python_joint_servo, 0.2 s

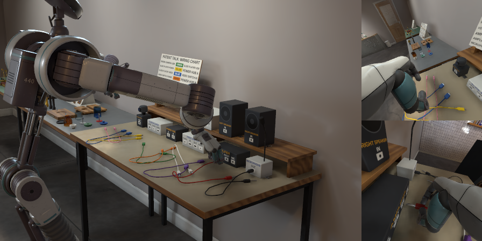R joints 90 29 -103 87 -128 98 -9, 744 -195 820, 30 -1 -95, -18 -98 -5, 1, tips 24 42 133, 28 70 136, 9 56 79. L joints 125 78 -122 123 -129 95 -37, 573 511 1036, 25 0 -97, 0 -100 0, 20, tips 24 -30 134, 25 -87 135, 8 -54 93. Torso joints 523. Base. Camera -589 -1731 1571, 57 78 -26, 81 -59 0
right.servo_j([1.572, 0.514, -1.803, 1.510, -2.236, 1.708, -0.157])
right.gripper.move(0.001)
right.move_thumb(0.024, 0.042, 0.133)
right.move_index(0.028, 0.070, 0.136)
right.move_middle(0.009, 0.056, 0.079)
left.servo_j([2.175, 1.360, -2.132, 2.153, -2.260, 1.656, -0.652])
left.gripper.move(0.020)
left.move_thumb(0.024, -0.030, 0.134)
left.move_index(0.025, -0.087, 0.135)
left.move_middle(0.008, -0.054, 0.093)
torso.move(0.523)
base.move(0.000, 0.000, 0.000)

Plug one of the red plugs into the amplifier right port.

right.servo_j([1.574, 0.508, -1.810, 1.510, -2.256, 1.706, -0.148])
right.gripper.move(0.000)
right.move_thumb(0.028, 0.068, 0.118)
right.move_index(0.033, 0.045, 0.118)
left.move_middle(0.008, -0.055, 0.093)
